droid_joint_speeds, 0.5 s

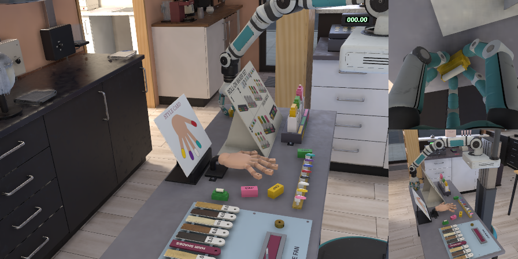R joints 17 85 51 0 44 -45, 695 -197 20, 0 0 -100, 88 47 0, 34, tips 0 -23 147, 36 -11 146, 14 20 147, -16 22 146, -36 -11 146. Torso joints 901. Base. Camera -14 1474 725, 44 -80 -40, -89 -45 -6

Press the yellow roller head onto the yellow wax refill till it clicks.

[0.00, 0.02, -0.02, 0.00, 0.00, 0.00, 0.85, 0.000, 0.010, -0.002, -0.006, 0.000, -0.001, -0.005, -0.007, -0.002, 0.003, -0.004, -0.001, 0.006, 0.000, -0.001, 0.000, 0.000, 0.000, 0.000]
